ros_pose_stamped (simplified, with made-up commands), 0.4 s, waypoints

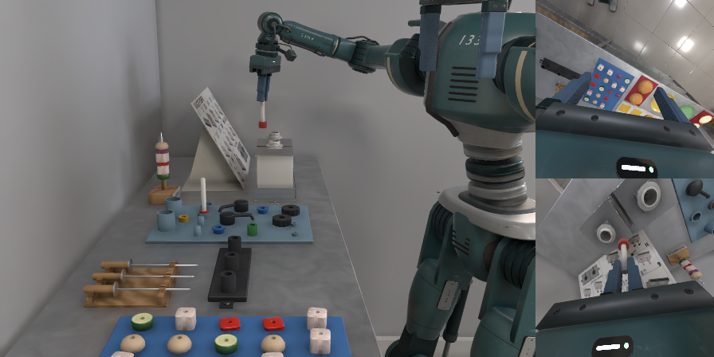R 349 -576 1144, 9 -8 -99, 66 76 0, 11. L 351 348 1294, 0 0 -100, 0 100 0, 110. Base. Camera 763 942 1341, -26 -93 -27, -96 27 0
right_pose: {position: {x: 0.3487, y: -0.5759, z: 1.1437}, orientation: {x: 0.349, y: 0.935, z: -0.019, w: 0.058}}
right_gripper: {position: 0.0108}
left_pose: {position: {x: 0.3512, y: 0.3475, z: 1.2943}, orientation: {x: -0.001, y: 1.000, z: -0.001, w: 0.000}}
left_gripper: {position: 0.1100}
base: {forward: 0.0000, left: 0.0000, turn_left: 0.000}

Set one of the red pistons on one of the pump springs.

right_pose: {position: {x: 0.3170, y: -0.5868, z: 1.1378}, orientation: {x: 0.349, y: 0.935, z: -0.022, w: 0.055}}
right_gripper: {position: 0.0080}
left_pose: {position: {x: 0.3512, y: 0.3476, z: 1.2942}, orientation: {x: -0.001, y: 1.000, z: -0.001, w: 0.000}}
base: {forward: 0.0001, left: 0.0001, turn_left: 0.000}
